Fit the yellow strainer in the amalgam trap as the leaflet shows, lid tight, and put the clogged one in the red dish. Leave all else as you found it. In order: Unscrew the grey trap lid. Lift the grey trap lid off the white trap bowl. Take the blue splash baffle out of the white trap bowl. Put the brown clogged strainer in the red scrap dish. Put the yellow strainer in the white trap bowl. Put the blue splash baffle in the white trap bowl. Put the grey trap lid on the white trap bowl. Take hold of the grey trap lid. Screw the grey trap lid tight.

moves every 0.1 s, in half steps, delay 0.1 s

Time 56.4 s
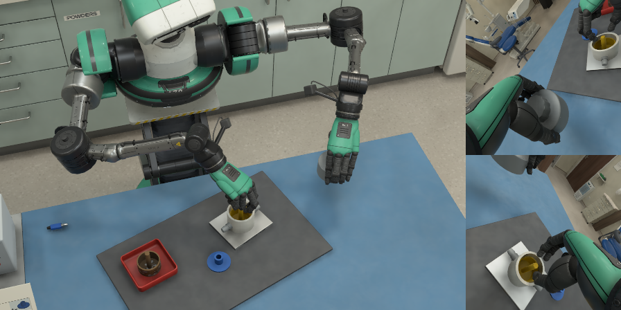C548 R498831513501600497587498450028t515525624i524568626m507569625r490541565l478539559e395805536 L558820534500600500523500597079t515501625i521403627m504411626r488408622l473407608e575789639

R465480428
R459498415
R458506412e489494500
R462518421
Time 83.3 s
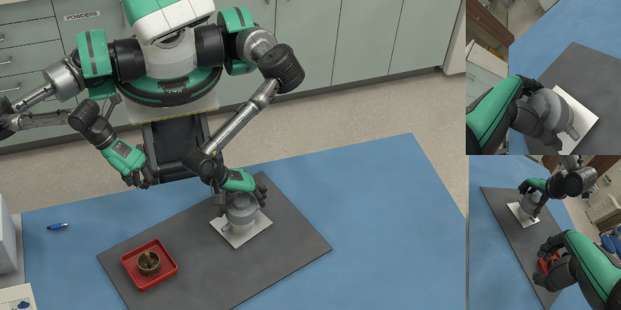C548 R434817521500600500590500457028t515525625i524568626m506568625r490540566l479539560e341801560 L499838515500600500405500468096t515511623i521397625m504397626r487397621l472399604e525771572

Ll500505502
Lt500499500i500505500m500504500r500506500l500505502
Li500503500m500505500r500506500l500505502
Lt500501500i500503500r500506500l500506501
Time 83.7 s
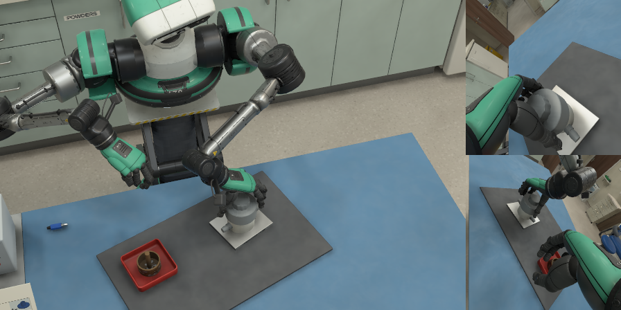C548 R435817521500600500590500457028t515525625i524568626m506568625r490540566l479539560e341801560 L500838515500600500405500468093t515511623i521404626m504401625r487404621l473409608e525771572

Li500503500m500505500r500506500l500505500
Li500503500m500505500r500506500l500502500
Li500503500m500505500r500506500l499499499
Li500503500m500505500r500505500l499497498
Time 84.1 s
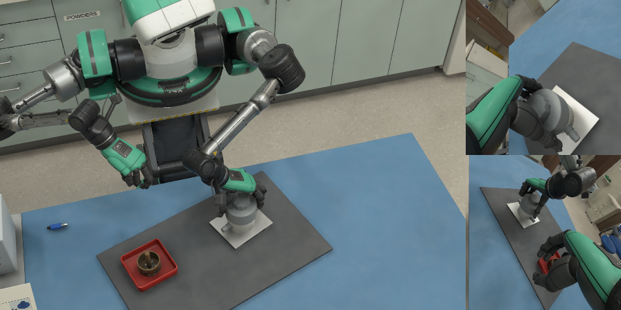C548 R435817521500600500590500457028t515525625i524568626m506568625r490540566l479539560e341801560 L500838515500600500405500468090t515513623i521408626m504408625r487412621l474417611e525771572

Li500503500m500505500r500505500l499497498
Li500503500m500505500r500505500l499493498
Li500503500m500500499r500505500l499492498
Li500503500m500499500r500505500
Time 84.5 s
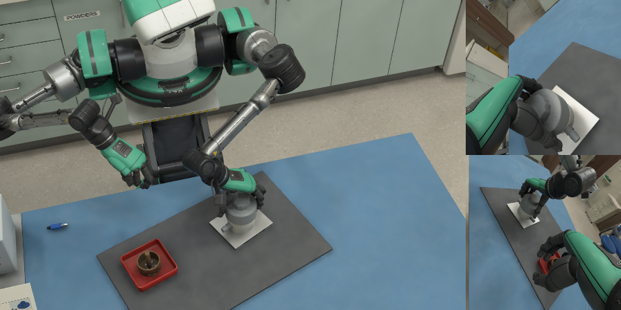C548 R435817521500600500590500457028t515525625i524568626m506568625r490540566l479539560e341801560 L500838515500600500405500468086t514513623i521411626m504412626r487419621l473416610e525771572

Lt501484504i500503500m500503500r500497500
Lt501466505i499512500m500509500l500499500
Lt502451501i499521498m500513498l500501500
L503500501500512500500t502452499i499525497m501515497r500501500
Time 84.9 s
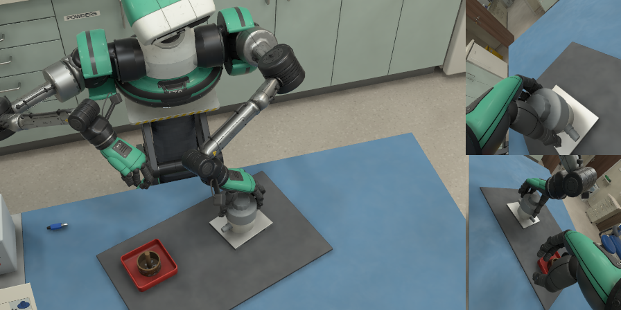C548 R434817521500600500590500457028t515525625i524568626m506568625r490540566l479539560e341801560 L499838515500600500405500468079t515505625i521410626m504411626r487417621l473411609e525771572

L504504500500532500500t502457499i499527497m501517497r500504500l500502501
L506504499500558500500t500460498i499529497m501518497l500503501
L506504499498580501500r501502500l500502501e545476530
L506504499498598501500m501518497r501500500
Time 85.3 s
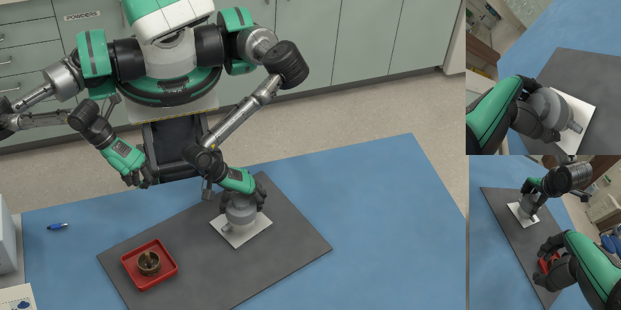C548 R434817521500600500590500457028t515525625i524568626m506568625r490540566l479539560e341801560 L499838514500600500400500498075t516500626i521410625m503411625r487418621l473413610e528770574

L504504498500610500500
L504502498500614500500r500501500l500498499e579492558
L504502498498616501500
L504502498498616501500e584516569
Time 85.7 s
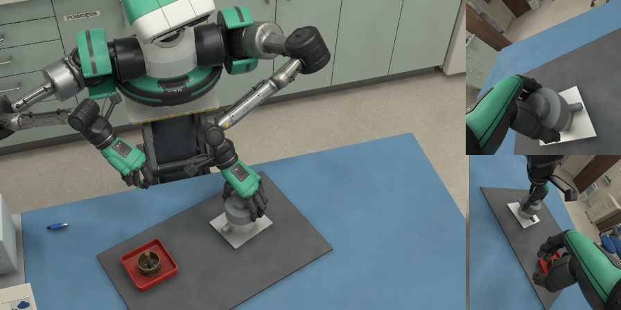C548 R434817521500600500590500457028t515525625i524568626m506568625r490540566l479539560e341801560 L499839514500600500429500571075t516500626i521410625m503411625r487417621l473414610e542766584

L502502499500616500500t499460498r500502500
L502502499498610501500e565532561
L502502499499598503500
L502500499498590501500
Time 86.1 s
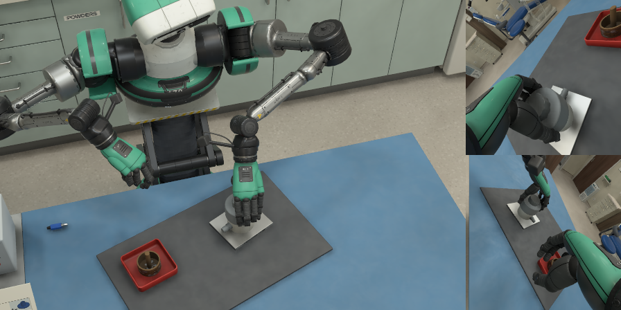C548 R435817521500600500590500457028t515525625i524568626m506568625r490540566l479539560e341801560 L499839514501600501504499600074t515500626i521410625m503410625r487417622l473415610e558770597

L502500499498586501500t498461498i500529497l499497499
L502500499498584501500
L502500499498584501500e514566492
L503502501500588500500
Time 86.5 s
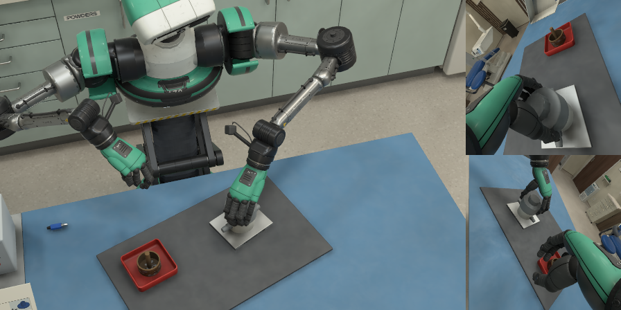C548 R435817521500600500590500457028t515525625i524568626m506568625r490540566l479539560e341801560 L499839514501600500562499578074t515499626i522410625m503410626r487417622l473416610e564779601

L503504501501592502500
L503506501501598502500
L503508501500602500500e454526437
L503508501500592500500e449514440
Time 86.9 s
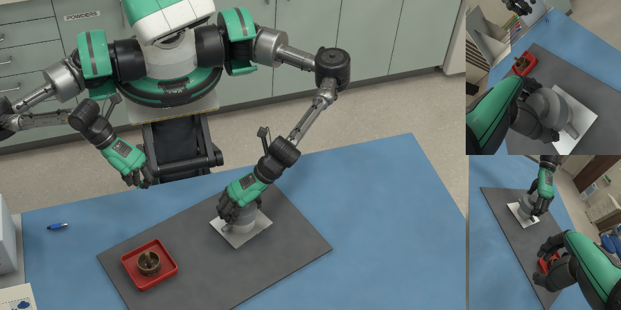C548 R434817521500600500590500457028t515525625i524568626m506568625r490540566l479539560e341801560 L498839515501600500598499521074t514499626i522410625m504410626r487417622l473416611e561790593

L503508501501576502500e452512447
L503508503500562500500e458510455
L503508501502552499500
L503508503502548499500
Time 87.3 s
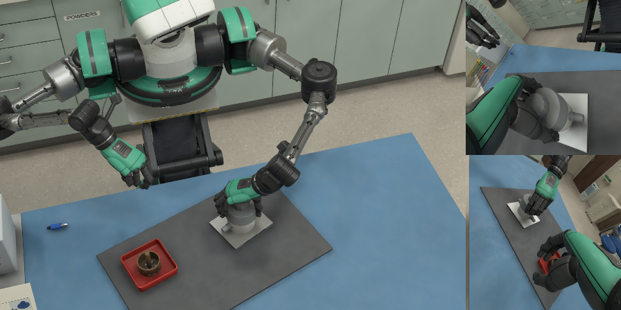C548 R434817521500600500590500457028t515525625i524568626m506568625r490540566l479539560e341801560 L499839515500600499595500468074t514499626i521410625m503410626r487417622l473416611e551792582

L503508503500548500500
L503508503502548499500
L503508503502544499500
L503508503502530499500t496463498m502518497r501500500
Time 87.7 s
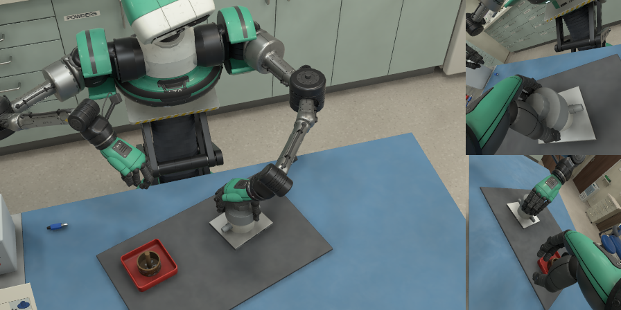C548 R434817521500600500590500457028t515525625i524568626m506568625r490540566l479539560e341801560 L498839515500600500580500440074t518499626i520409625m502411626r487418622l473416610e543793576

L504508505502516499500t491463498i501530497r501498500
Lt488463498m504517497
Lt486463498r500501500
Lt492466499i502527498m502515498r500504500
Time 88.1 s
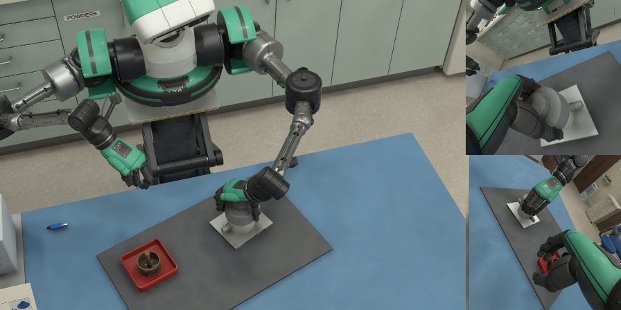C548 R434817521500600500590500457028t515525625i524568626m506568625r490540566l479539560e341801560 L498839514499600499576500435074t521499626i518409625m501412625r487417622l473415610e541793574

Lt494485501i501512500m502507499r500502500l500499500
Lt501500500i500499500m501500500r500499500
Lt500501500m501499500r500497500
Lt500501500i501499500m500498500r500497500l500498499
Lt500501500i500499500m500499500r500497500l500498499
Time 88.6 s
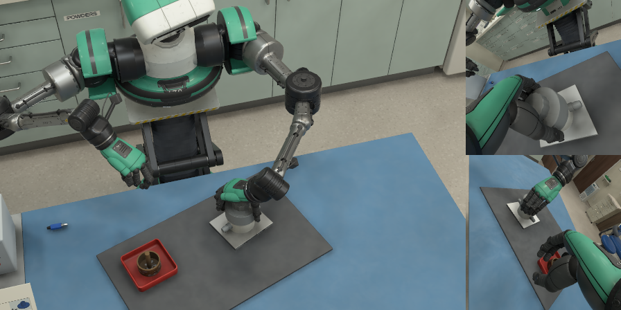C548 R434817521500600500590500457028t515525625i524568626m506568625r490540566l479539560e341801560 L499840515499600500575500433079t522502625i518407625m501409625r487415622l473415610e540794574

Lt500502500i500497500m500497500r501496500l500496499
Lt497507499i501491500m502487500r501487500l499488496
L501500502t494508498i502492501m502486500r500487500l498485494
Lt493508497i502496500m503493499r500489500
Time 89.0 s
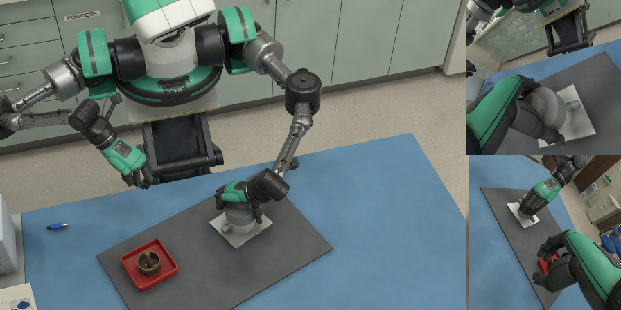C548 R435817521500600500590500457028t515525625i524568626m506568625r490540566l479539560e341801560 L499840515500600500574500432094t520509624i518399625m502400626r488405622l473407608e540794574

Li502500500m502500500r500494500l499493497
L500484500t499501500m501502500e498486501
L502462499t501497501
L503434501t501495502i501497499
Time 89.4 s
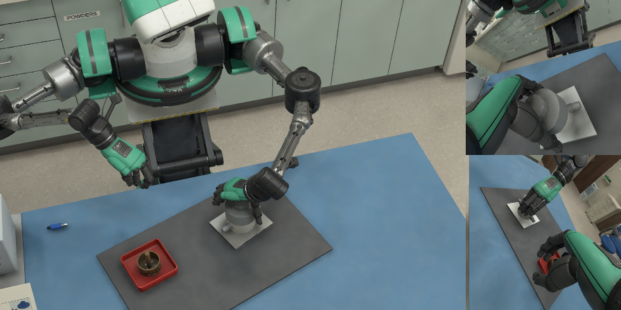C548 R435816521500600500590500457028t515525625i524568626m506568625r490540566l479539560e341801560 L499838515500600500574500432096t514514622i521400626m504397625r488397622l472400605e540793574

L502416504
L509414520500490500500i500496499e520460520
L524422542500476500500l500499499
L538436564500464500500
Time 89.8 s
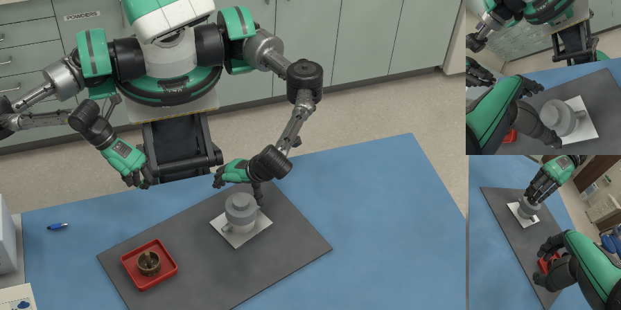C548 R434817521500600500590500457028t515525625i524568626m506568625r490540566l479539560e341801560 L500821518500600500577500436096t515509624i521399626m504397625r488397622l472399604e541786575

L545450574500456500500
L546458576503456501500
L541462571503458501500
L533468558501466502500
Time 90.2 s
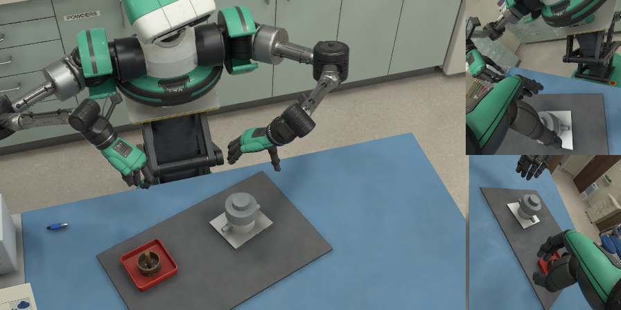C548 R435817521500600500590500457028t515525625i524568626m506568625r490540566l479539560e341801560 L510810533501600500593499463096t515509624i521397625m504397625r488397622l473401605e559783592

L524478542501476502500e533494558
L513488525503486501500
hold
hold
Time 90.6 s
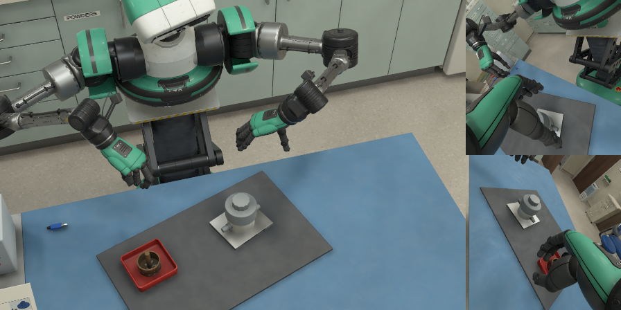C548 R435816521500600500590500457028t515525625i524568626m506568625r490540566l479539560e341800560 L514806541500600500598500478096t515509624i521397625m504397625r488397622l473402605e567782605

L499500498500500500500
hold
hold
hold
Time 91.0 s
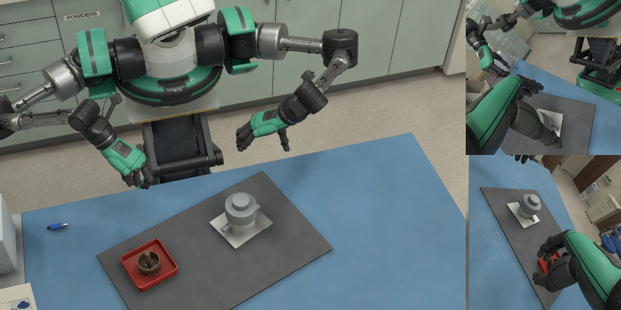C548 R435817521500600500590500457028t515525625i524568626m506568625r490540566l479539560e341800560 L514806540500600500598500478096t515509624i521397625m504397625r488397622l473402605e567782605

hold
hold
hold
hold
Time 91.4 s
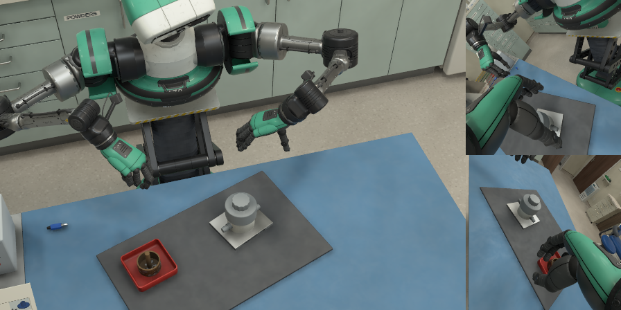C548 R435817521500600500590500457028t515525625i524568626m506568625r490540566l479539560e341800560 L514806540500600500598500478096t515509624i521397625m504397625r488397622l473402605e567782605

hold
hold
hold
hold
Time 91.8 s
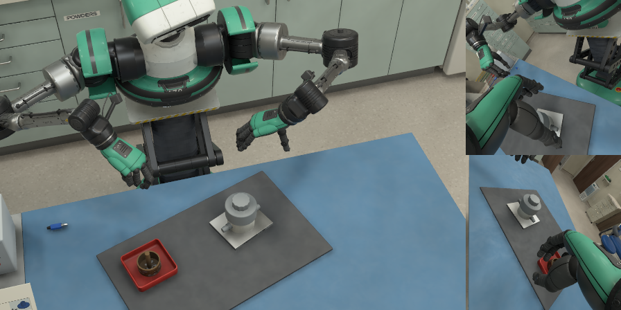C548 R435817521500600500590500457028t515525625i524568626m506568625r490540566l479539560e341800560 L514806540500600500598500478096t515509624i521397625m504397625r488397622l473402605e567782605

done
